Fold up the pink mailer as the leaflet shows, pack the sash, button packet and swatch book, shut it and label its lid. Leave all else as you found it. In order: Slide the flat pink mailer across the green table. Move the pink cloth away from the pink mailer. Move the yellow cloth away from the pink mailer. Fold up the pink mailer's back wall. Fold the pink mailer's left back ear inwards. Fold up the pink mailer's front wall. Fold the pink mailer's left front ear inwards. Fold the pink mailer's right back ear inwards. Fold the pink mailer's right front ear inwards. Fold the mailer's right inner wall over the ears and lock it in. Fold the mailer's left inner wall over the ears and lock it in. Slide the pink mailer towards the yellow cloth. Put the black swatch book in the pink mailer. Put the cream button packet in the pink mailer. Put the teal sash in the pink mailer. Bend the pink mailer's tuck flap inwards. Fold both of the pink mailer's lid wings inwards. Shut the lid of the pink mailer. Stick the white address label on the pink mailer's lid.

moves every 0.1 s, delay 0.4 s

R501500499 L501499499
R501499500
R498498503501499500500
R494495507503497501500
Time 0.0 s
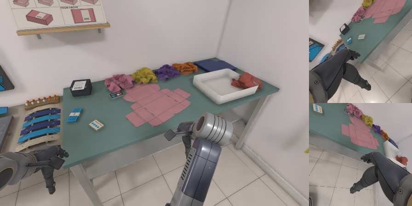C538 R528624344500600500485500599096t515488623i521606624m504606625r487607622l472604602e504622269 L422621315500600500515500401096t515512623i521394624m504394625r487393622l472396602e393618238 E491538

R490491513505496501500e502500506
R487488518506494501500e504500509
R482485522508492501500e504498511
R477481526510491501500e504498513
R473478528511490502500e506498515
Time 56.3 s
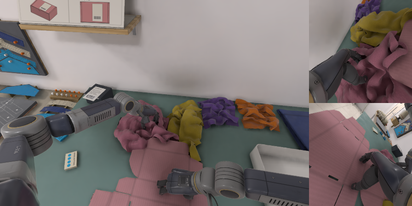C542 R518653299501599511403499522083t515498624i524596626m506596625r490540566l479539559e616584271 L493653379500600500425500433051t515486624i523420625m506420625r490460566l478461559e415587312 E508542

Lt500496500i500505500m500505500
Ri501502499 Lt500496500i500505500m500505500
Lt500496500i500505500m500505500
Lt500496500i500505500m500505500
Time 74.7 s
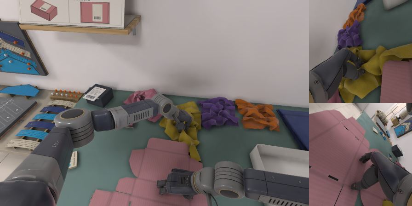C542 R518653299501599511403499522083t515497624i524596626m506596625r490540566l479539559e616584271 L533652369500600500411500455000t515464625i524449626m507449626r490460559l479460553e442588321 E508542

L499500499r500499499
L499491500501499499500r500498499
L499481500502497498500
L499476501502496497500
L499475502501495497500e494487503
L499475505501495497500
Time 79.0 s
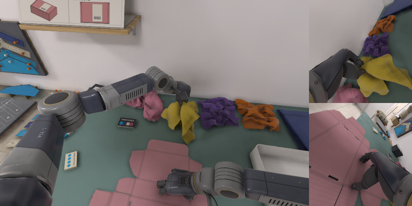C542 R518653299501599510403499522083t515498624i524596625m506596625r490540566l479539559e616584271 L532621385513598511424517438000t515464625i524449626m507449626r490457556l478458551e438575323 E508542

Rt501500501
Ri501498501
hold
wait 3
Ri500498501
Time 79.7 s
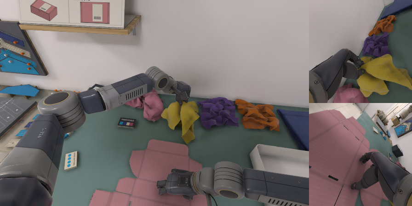C542 R518653299502599510403499522083t515498625i524596625m506596625r490540566l479539559e616584271 L532621385513598511424517438000t515464625i524449626m507449626r490457556l478458551e438575323 E508542

hold
Rt500499499
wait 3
Ri501498500 L499490507502496498500
L499480516504493497500
Rt501500500 L500477521504493496500
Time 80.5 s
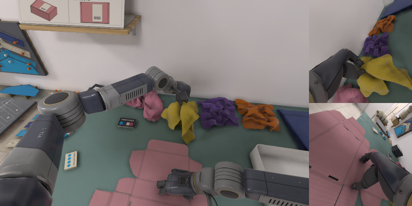C542 R518653298501599510403499522083t515498624i523596626m506596625r490540566l479539559e616584271 L532621385513598511424517438000t515464625i524449626m507449626r490457556l478458551e438575323 E508542

L500480523504493496500
L500486525505492496500
L500492527505492496500e512496501
L499497528505492496500
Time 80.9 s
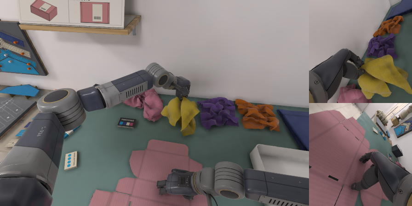C542 R518653299501599510403499522083t515497624i523596625m506596625r490540566l479539559e616584271 L532616390515598516429522433000t515464625i524449626m507449626r490457556l478458551e438573323 E508542

L499499529505492496500
Rt501500501 L500501529505493496500
L500503528505493497500
L500507526505493497500
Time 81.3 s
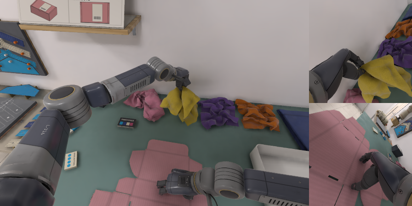C542 R518653299501599510403499522083t515498624i524596625m506596625r490540566l479539559e616584271 L532610403519595524438530427000t515464625i524449626m507449626r490457556l478458551e443571324 E508542

Ri501498501 L500513523505494496500
L500522513503496497500
L499528503502497498500
L499530497503499499500
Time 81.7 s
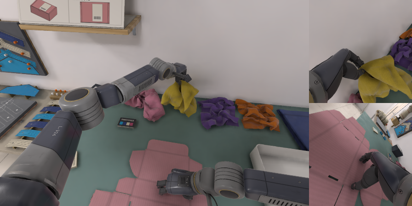C542 R518653298501599510403499522083t515498625i524596625m506596625r490540566l479539559e616584271 L532611416521592532448538423000t515464624i524449626m507448626r490457556l478458551e451573324 E508542

Rt501499499 L499530495502500499500e503513497
L500530494502500499500
L500530494
Ri501498500 L500530494501500499500
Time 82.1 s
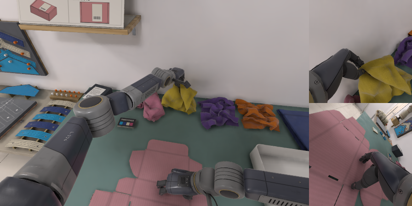C542 R518653298501599510403499522083t515498625i524596626m506596625r490540566l479539559e616584271 L532622421522590537454543422000t514464624i524449626m507449626r490457556l478458551e459578322 E508542

L499527494501500499500
L499517495
L499505497
hold
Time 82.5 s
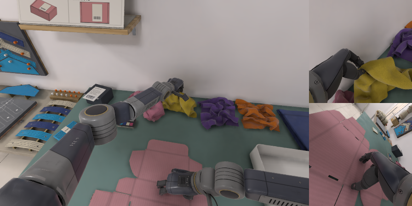C542 R518653299501599511403499522083t515498624i524596626m506596625r490540566l479539559e616584270 L533636420523589539454546424000t514464624i524449626m507449626r490457556l478458551e460584321 E508542

hold
hold
hold
hold
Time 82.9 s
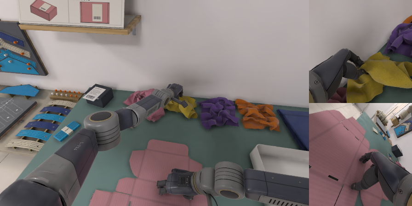C542 R518653299501599510403499522083t515498624i524596625m506596625r490540566l479539559e616584270 L533642419524589540455547424000t514464624i524449626m507449626r490457556l478458551e462589319 E508542

hold
hold
hold
Rt500500501i500498500
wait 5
Rt501499499
hold
